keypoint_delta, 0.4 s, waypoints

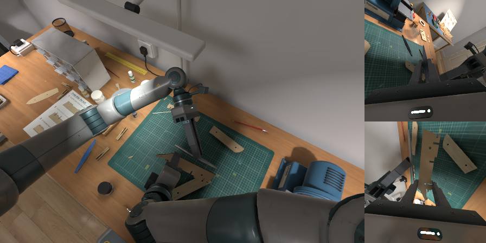R -43 594 151, 13 73 67, -46 64 -61, 47. L 41 577 178, 27 46 -85, -37 -76 -53, 17. Base. Camera 763, -2 89 46, 100 2 0

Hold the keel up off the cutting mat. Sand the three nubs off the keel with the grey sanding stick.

R497498502489506496500494507 L502510496497502503487476482 B500500500
